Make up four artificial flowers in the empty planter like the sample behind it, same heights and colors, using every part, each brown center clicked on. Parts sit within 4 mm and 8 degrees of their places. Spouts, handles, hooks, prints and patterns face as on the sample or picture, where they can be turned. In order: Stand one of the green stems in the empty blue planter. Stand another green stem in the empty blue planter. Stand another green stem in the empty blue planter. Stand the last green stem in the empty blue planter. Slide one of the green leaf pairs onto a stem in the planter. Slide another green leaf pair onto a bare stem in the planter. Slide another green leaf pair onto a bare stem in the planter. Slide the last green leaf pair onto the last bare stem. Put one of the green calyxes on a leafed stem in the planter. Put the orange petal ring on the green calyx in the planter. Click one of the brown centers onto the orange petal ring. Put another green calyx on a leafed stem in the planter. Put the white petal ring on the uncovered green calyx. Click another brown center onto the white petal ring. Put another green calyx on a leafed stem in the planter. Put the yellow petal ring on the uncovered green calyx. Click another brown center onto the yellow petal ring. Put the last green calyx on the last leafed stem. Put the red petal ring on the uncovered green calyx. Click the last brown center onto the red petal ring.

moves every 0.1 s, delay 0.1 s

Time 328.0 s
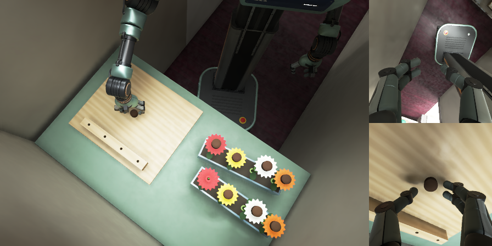C575 R442777339502600495600498507050t500466645i512533647m488533646e462692413 L636788390503600499401503512039t500529645i512472647m488472647e644679450

R501518499t500505500i500495500
R501518499i500495500m500496500
R500511499t500505500i500495500m500496500
R500506500t500505500i500495500m500496500
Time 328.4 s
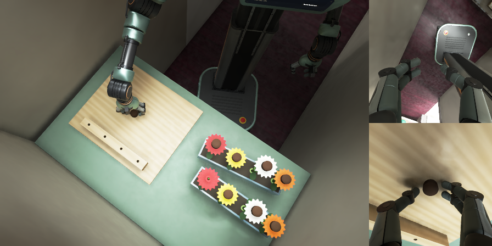C575 R442783339502600495600498508042t500470645i512529647m488530646e465695411 L636788390503600499401503512039t500529645i512472647m488472647e644679450

Rt500505500i500495500m500496500
Rt500505500i500495500m500496500
Rt500504500i500495500m500496500
Rt500504500i500495500m500496500
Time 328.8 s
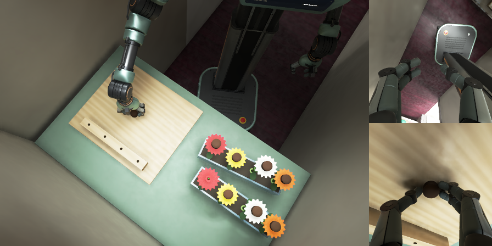C575 R442784339502600495600498507031t500476645i512523647m488525646e466695410 L636788390503600499401503512039t500529645i512472647m488472647e644679450

Rt500504500i500495500m500496500
Rt500499500i500499500m500499500
Rt500503499i500497499m500499500
R500499500t500507498i500495498m500496499
R500489499t500510497i500493498m500495499
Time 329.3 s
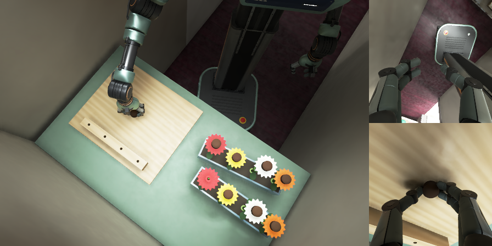C575 R442784339502600495600498507026t500477646i512520647m488522647e466695410 L636788390503600499401503512039t500529645i512472647m488472647e644679450

R502477498m500494498
R509467491t500509497i500492498m500493498
R516462481
R524460471
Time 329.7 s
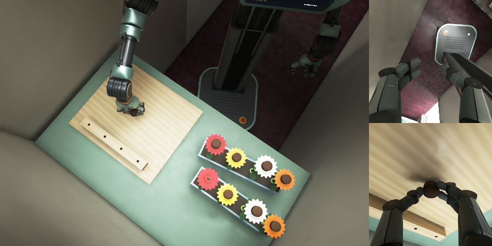C575 R445773336502600495600498507024t500479645i512520647m488522646e463692413 L636788390503600499401503512039t500529645i512472647m488472647e644679450

R528463465
R530467463
R531470462
R532471462
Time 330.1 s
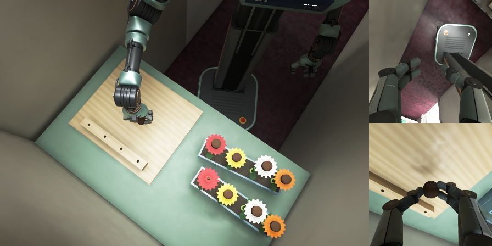C575 R456758322502600495600498507024t500479645i512520647m488522646e465695405 L636788390503600499401503512039t500529645i512472647m488472647e644679450

R533471461
R534472461
R533474461
R534475460
